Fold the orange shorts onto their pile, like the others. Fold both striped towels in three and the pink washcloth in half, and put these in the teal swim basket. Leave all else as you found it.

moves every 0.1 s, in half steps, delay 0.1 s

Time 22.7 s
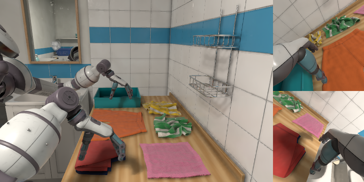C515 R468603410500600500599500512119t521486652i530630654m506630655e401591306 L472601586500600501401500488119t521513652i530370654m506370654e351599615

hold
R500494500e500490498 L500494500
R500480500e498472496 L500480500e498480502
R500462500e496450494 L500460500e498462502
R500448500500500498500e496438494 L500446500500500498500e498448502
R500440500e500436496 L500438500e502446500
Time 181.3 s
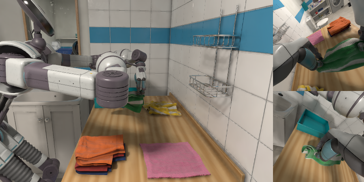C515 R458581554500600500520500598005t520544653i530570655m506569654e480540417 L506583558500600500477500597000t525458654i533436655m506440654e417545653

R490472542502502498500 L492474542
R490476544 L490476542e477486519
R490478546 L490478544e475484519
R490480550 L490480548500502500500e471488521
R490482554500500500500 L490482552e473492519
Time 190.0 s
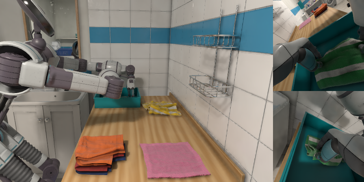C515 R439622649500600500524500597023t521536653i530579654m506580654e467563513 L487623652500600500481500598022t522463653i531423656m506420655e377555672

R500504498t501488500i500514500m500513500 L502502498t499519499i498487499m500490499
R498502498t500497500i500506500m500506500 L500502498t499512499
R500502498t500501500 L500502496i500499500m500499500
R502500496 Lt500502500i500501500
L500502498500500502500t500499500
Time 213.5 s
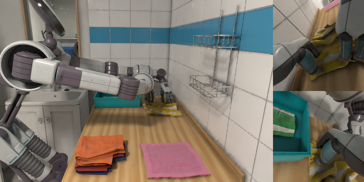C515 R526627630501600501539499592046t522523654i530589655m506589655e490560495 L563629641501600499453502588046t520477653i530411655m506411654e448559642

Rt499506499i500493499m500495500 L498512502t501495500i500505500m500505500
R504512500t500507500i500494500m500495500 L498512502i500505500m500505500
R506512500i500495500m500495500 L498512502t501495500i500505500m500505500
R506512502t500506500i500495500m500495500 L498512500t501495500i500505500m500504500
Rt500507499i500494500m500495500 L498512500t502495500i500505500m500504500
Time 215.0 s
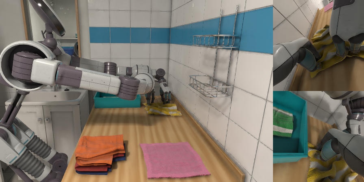C515 R528627631501600501539499592005t522540654i530564655m506567655e489560497 L561629642501600499453502588010t520463654i530433656m506432655e445560645

Rt499506499m500499500 Li500503499m500505500
Rt500516496i499491497m500498498 L500514502t502495499i500502499m500502500
Rt502525492i498485494m500495496 Lt503485497i499508497m500502498
Rt503531489i498480492m500492496 Lt504476493i499513495m500505497
Lt505469490i499517493m501508496
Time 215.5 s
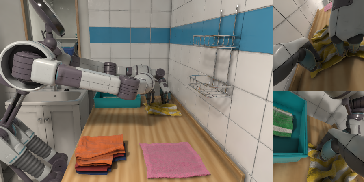C515 R528627631501600501539499592002t522541654i530563655m506564654e489560497 L561629642501600499453502588004t519463654i530440654m506436654e445560645

hold
Rt503531489
L502512502t506470490
hold
R502510500 L502510502m500508496
R502502500500502502500 L502502500
R502492500 L502492500
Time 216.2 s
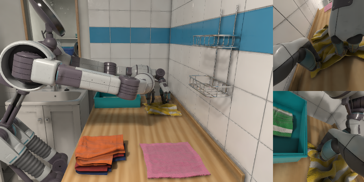C515 R528627631501600500539499592001t522541654i529562654m505563654e489560497 L560629642501600499453502588002t518461654i526440654m506437654e445560645

R502482498 L502482498
R500472498 L500472496500500502500
R498464496500502500500 L498464494
R498462496 L500462496
R500462494 L500462496502500500500
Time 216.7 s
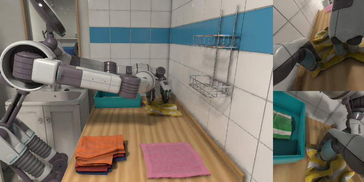C515 R528622630500600500540500592000t522541654i529562654m505562654e490557496 L561624641500600499453501588002t518460653i526439654m506437654e444558647

R500462494498502502500 L502460492
R500458492498502500500 L500458490
R498454490500502498500 L501456488500502498500
R499454486502502496500 L499456486
R499452484502502496500 L499454482498502496500e489482520
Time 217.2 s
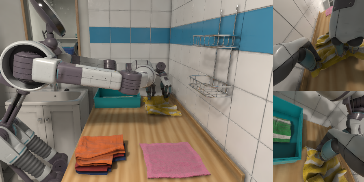C515 R528612629500600500541500591000t522541654i529562654m505562654e492551493 L561614639500600500453500588002t518460654i526439654m506437654e443555650

R497450484502502496500 L499452480498502496500
R497450480 L497450480498502496500
R495448478502502496500 L497450474498502496500
R497446474502502496500 L497448472498502494500
R495446474502502496500 L499446468
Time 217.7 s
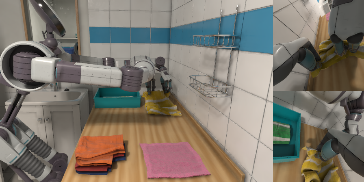C515 R528599624504600502543497590000t522541654i529562654m505562654e494545486 L561601634504600499455503589002t518460654i526439654m506437654e440551654

R493444474500502496500 L499444468498502496500
R493442474500504494500 L497446470498502496500
R491444474502504496500 L495446470498502494500e489482514
R491444474502502496500 L493446472498502494500e491478514
R489442473502502496500t503531489 L493442472498502496500
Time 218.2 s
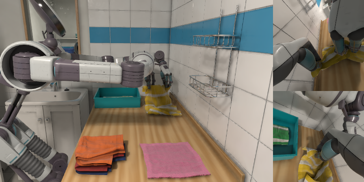C515 R526585617509600503545493589000t522541654i529562654m505563654e495538478 L560588626508600498456505590002t518460653i526439654m506437654e438548657

R487442473502502496500m501493496 L491442468498502496500
R485442471502502496500 L489442467496502496500
R483440469502502496500 L485442467496502496500
R479440469502502496500 L483442467496502496500
R475438471504502496500 L482440465498502496500e491480512
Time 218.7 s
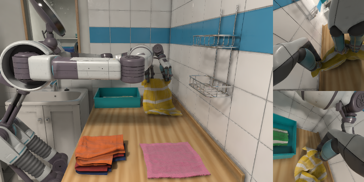C515 R523571610513599506546489588000t521542654i529562655m505563654e496530470 L558573618512599496458509590002t518460653i526439654m506437654e437543660

R475440471 L480440465498502496500e487478513
R473442471502502498500 L475442467498502496500t506470490e489480514
R473440473502502496500 L473442469496502496500e491486512
R469444475502502496500 L473444473496502496500e487484513
R469444479502502496500 L473444475
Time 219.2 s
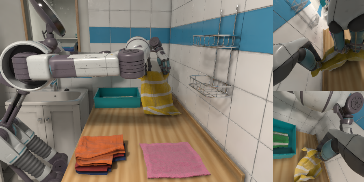C515 R517556603516598508547485587000t521542654i529562655m505563654e495523462 L553558609516599495459512591002t518460654i526439654m506436654e434539663

R469444483502502496500 L471446481498502496500
R467446486502502496500 L471446483498502496500
R466446488 L470448489498502498500
R466450492502500498500 L470448491498502498500
R468450493 L470450495
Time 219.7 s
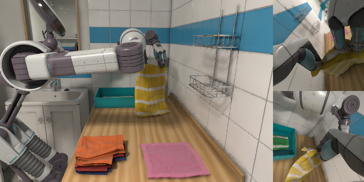C515 R509542599520597510548481586000t521542654i529562655m505563654e494516458 L545544604519598493461514591002t518460654i526439654m506436655e431534666

R468452495 L468452495498502498500e481480515
R466452494500502500500 L466452494
R462452494 L466452494498500500500
R462454494502502498500 L466456494498500500500
R464458492 L466456494
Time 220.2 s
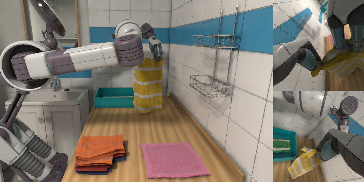C515 R501530597521597511548480585000t521542654i529562655m505563654e493509457 L537532602520598492462516591002t518460653i526439654m506436655e427530669

R466460494 L466458494
R466460494500500500500 L466460494498500500500
R464462494 L466464494
R466464494 L466464496498500498500e481484513
R468466497500500500500 L468466497
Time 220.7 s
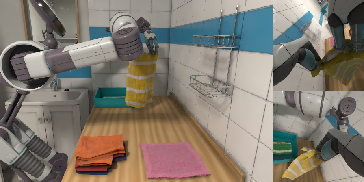C515 R492519596522597512548478585000t521542654i529562655m505563654e492502457 L529521601521597491462517591002t518460653i526439654m506436655e423527672

R468466497502500498500 L470468497
R468470497 L472472497498502500500
R472474495 L472472497
R474476497 L474476497
R476478497 L476476497
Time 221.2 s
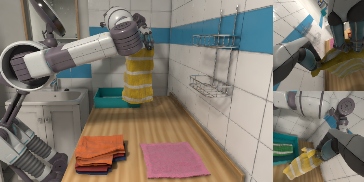C515 R484512595523596513548477585000t521542654i529562655m505563654e490497458 L521513600522597489463518591002t518460653i526439654m506436655e420524675

R478480497500502500500 L478480499
R480482497 L482482499
R488488499 L490490500
L496496500
hold
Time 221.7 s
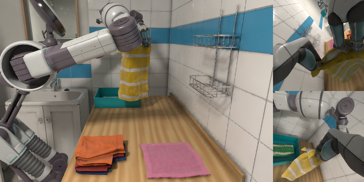C515 R479507594523596513549477584000t521542654i529562655m505563654e489493459 L516508599522597489463518591002t518460653i526439654m506436655e418522676

hold
hold
hold
hold
hold
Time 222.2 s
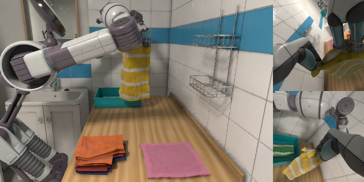C515 R480507594523596513549477584000t521542654i529562655m505563654e489493459 L516509599522597489463518591002t518460653i526439654m506436655e418522676

hold
hold
hold
hold
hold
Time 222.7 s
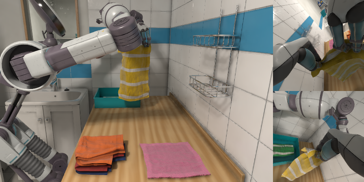C515 R480507594523596513549477584000t521542654i529562655m505563654e489493459 L516509599522597489463518591002t518460653i526439654m506436655e418522676

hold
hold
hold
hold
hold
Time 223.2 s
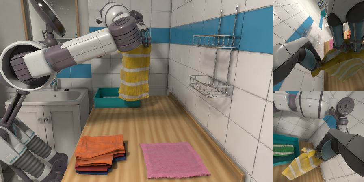C515 R480507594523596513549477584000t521542654i529562655m505563654e489493459 L516509599522597489463518591002t518460653i526439654m506436655e418522676

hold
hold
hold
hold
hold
